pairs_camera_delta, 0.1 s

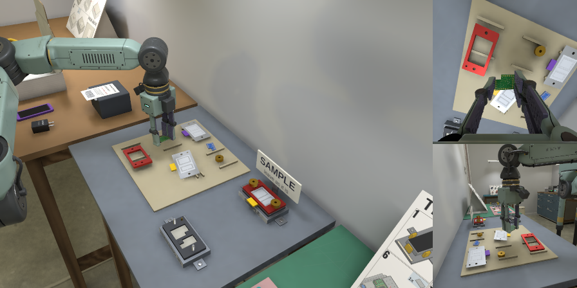R -154 -23 1026, 0 80 60, 61 -47 63, 36. Base. Camera 673, 1 -80 -59

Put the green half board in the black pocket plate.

position x=+7 y=+12 z=-26 rotation rx=-0.5 ry=+15.9 rz=+12.2 grip=-9 | base forward=+0 left=+0 turn_left=+0.0
